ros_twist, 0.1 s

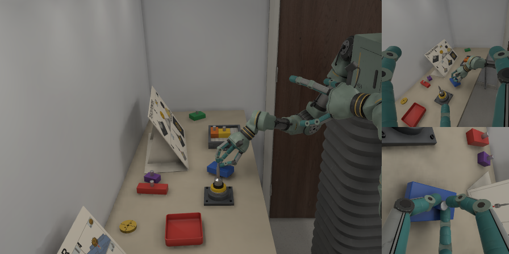R 596 -149 58, 72 15 -67, 51 -78 37, 12, tips 0 -16 146, 8 5 142, -13 8 146. L 382 208 457, 49 -87 -10, -82 -50 27, 142, tips 0 82 147, 71 -41 147, -71 -41 147. Base. Camera 749 1150 799, -3 -91 -40, -100 5 -5

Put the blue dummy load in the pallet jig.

right_twist: {linear: {x: -0.046, y: -0.198, z: 0.032}, angular: {x: 0.01, y: 0.05, z: 0.64}}
right_gripper: {position: 0.000}
right_thumb: {thumb_x: 0.000, thumb_y: 0.014, thumb_z: -0.007}
right_index: {index_x: -0.003, index_y: -0.012, index_z: -0.002}
right_middle: {middle_x: 0.009, middle_y: -0.001, middle_z: -0.010}
left_twist: {linear: {x: -0.002, y: -0.006, z: 0.001}, angular: {x: 0.00, y: 0.00, z: 0.00}}
left_gripper: {position: 0.142}
left_thumb: {thumb_x: 0.000, thumb_y: 0.000, thumb_z: 0.000}
left_index: {index_x: 0.000, index_y: 0.000, index_z: 0.000}
left_middle: {middle_x: 0.000, middle_y: 0.000, middle_z: 0.000}
cmd_vel: {linear: {x: 0.000, y: 0.000}, angular: {z: 0.00}}
